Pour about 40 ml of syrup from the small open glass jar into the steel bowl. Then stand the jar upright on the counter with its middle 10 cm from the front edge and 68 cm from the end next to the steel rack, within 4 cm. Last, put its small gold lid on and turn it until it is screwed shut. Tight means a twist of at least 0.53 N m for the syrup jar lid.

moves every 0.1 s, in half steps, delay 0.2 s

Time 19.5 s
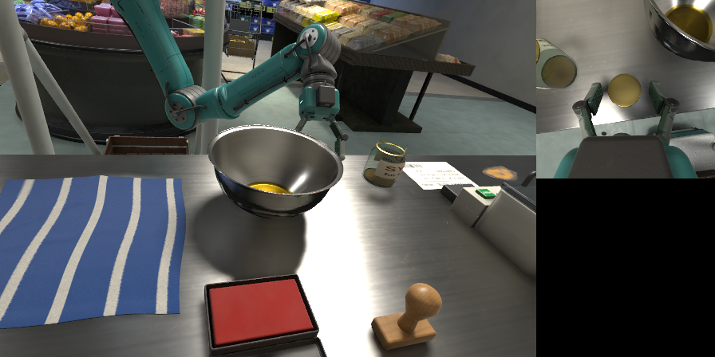C533 R535573383509574434401500486072

R498498501499500498460
R498498501499500498460
R497496502500500500460
R498496501500500500490
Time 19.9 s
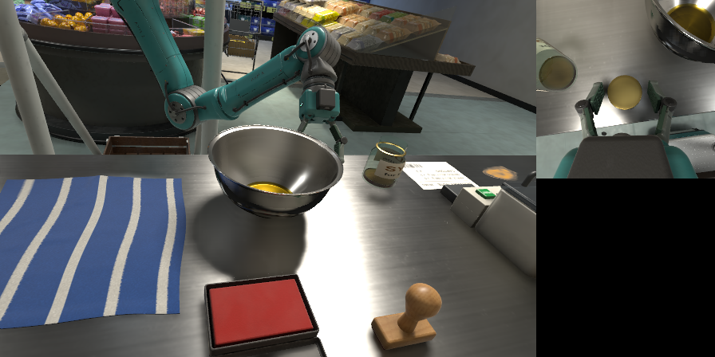C533 R535574383509574433401500486064

R498496501500500500490
R498498501500500500490
hold
hold
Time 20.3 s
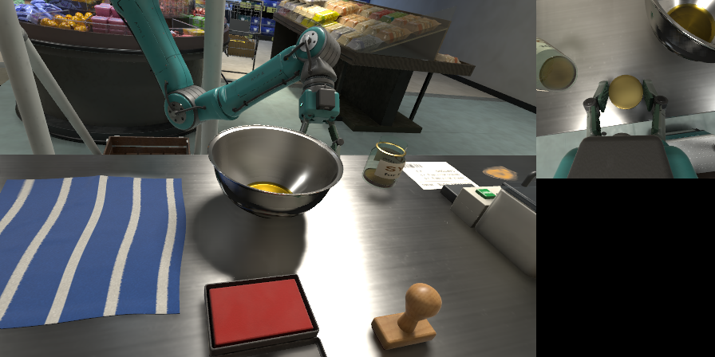C533 R535574383509574433401500486054

hold
hold
R498478501500498500500
R498460501500494500500
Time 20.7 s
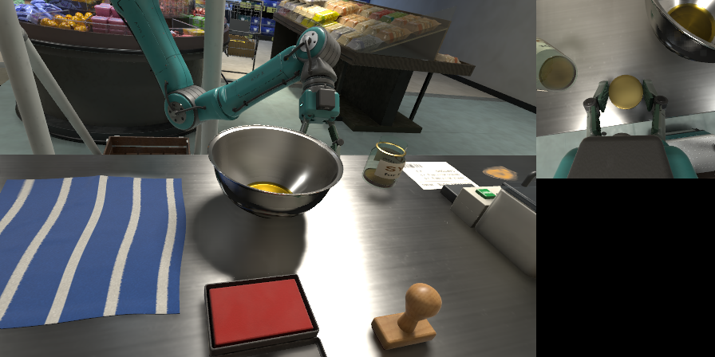C533 R535574383509574433401500486054

R500456503499482498500
R501460502499472498500
R501462502499466498500
R501460502499466498500
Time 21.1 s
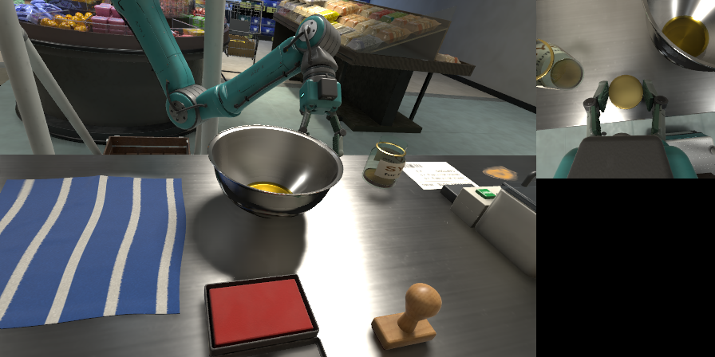C533 R536568383514574434402500479054

R501458502498464497500
R503458500498464497500
R506460501499464498500
R510462500499464498500
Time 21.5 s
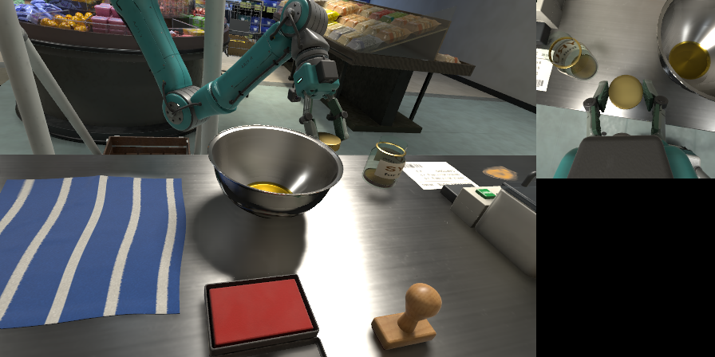C533 R536559383531573439411501455054

R514464499499464498500
R519468498499464498500
R526472497500464497500
R529476495499464496500
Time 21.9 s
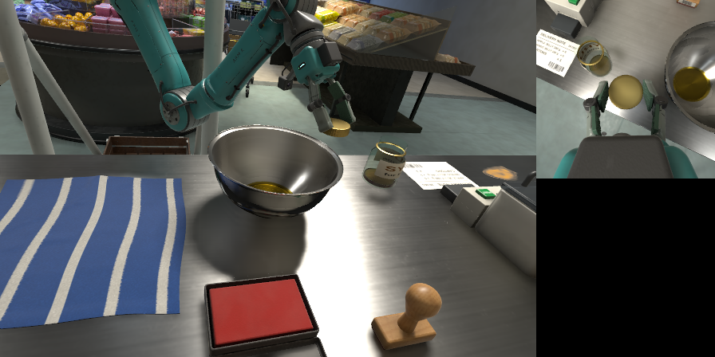C533 R539552383547572449426501433054

R532484495498462497500
R535490496499462498500
R535496496499464498500
R533498494499464496500
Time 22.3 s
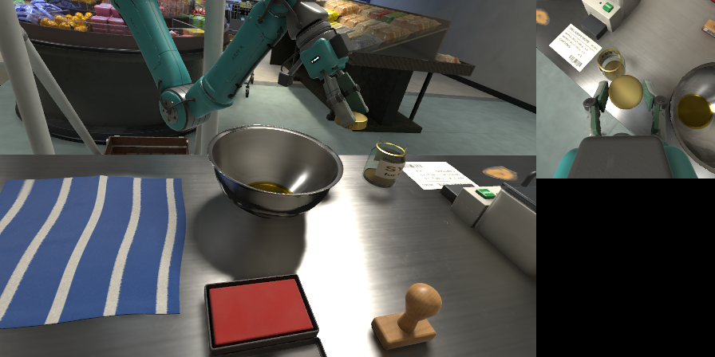C533 R545547381561571464447501415054

R535498496499464496500
R535498496499464498500
R535500496499464498500
R533502494499464498500
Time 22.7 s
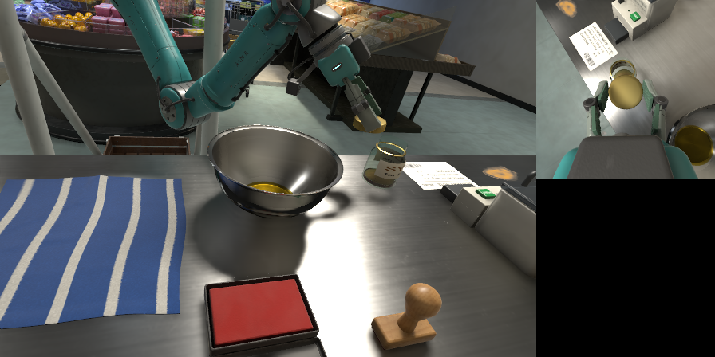C533 R554547380569569481473501404054

R529502495499468498500
R525502496500472497500
R519502498499478498500
R513500500499486498500
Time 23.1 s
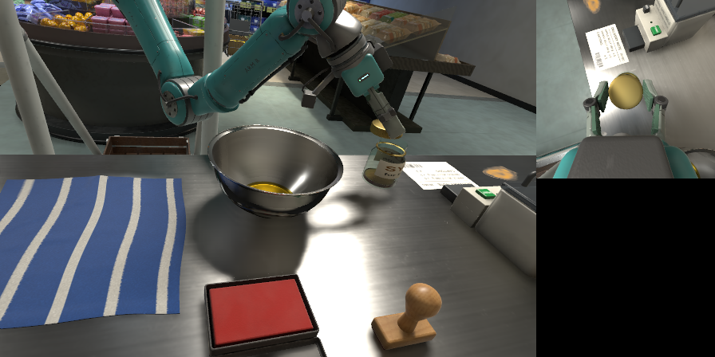C533 R561548378572569500499501400054

R506498501499492498500
hold
hold
hold
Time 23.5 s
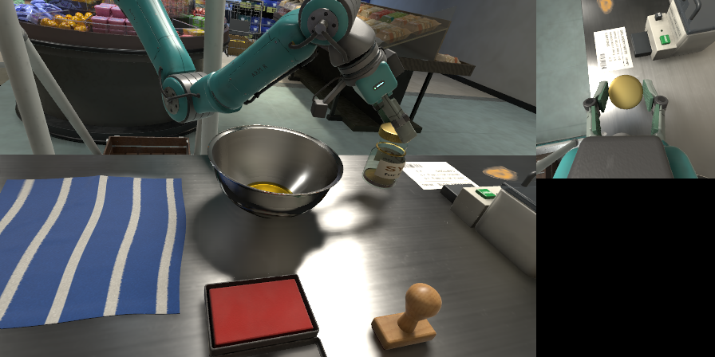C533 R565549378573568508511500401054

R498500501
R500504500
R500508500
R498508501
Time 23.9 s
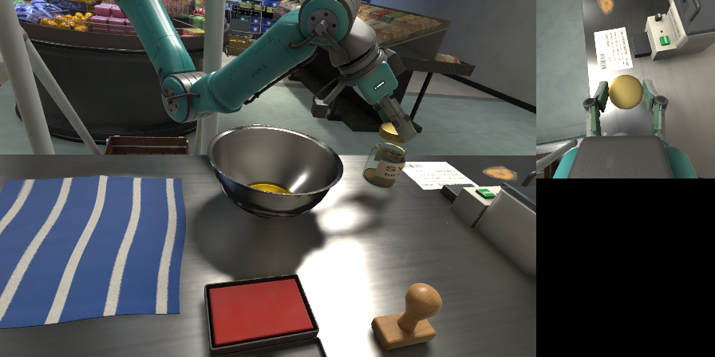C533 R565549378573568508511500401054

R498504501
R504500502
R507500502501502504500
R505500503499502511500
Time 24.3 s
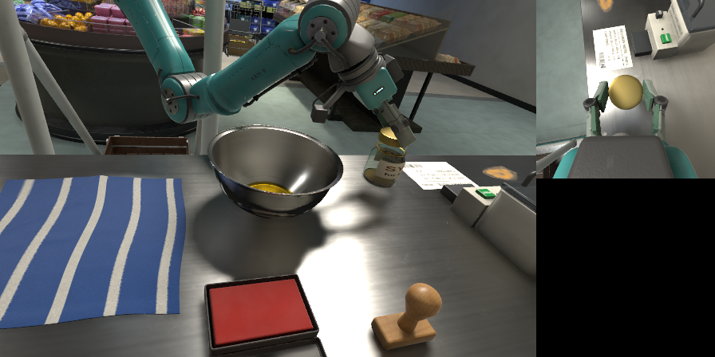C533 R565551378573568508511500401054

R502502503497500512500
R500504503497500510500
R498506501499500506500
R496506501
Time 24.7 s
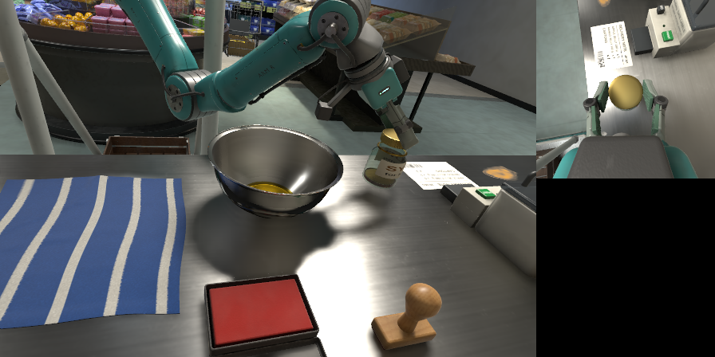C533 R567552378568573507511500401054

R496508501
R496508501
R497512502
R498496501
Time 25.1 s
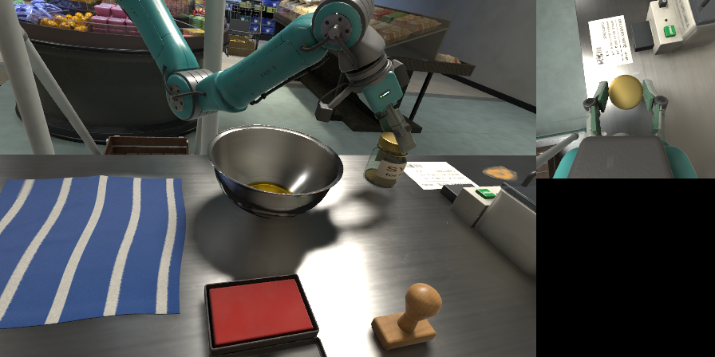C533 R566554378567574507511500401054

hold
hold
hold
hold
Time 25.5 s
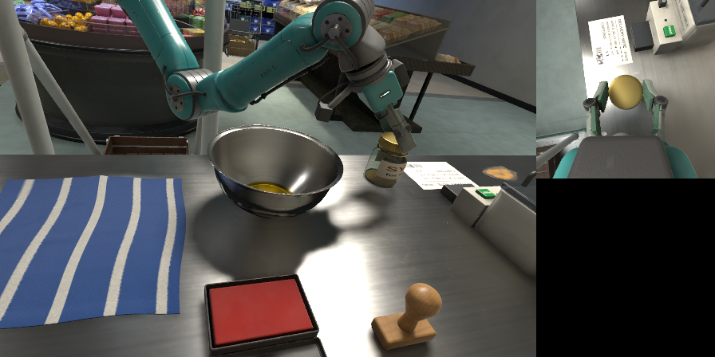C533 R566554378567574507511500401054

hold
R497502502
R497512502
R498518501501504502500
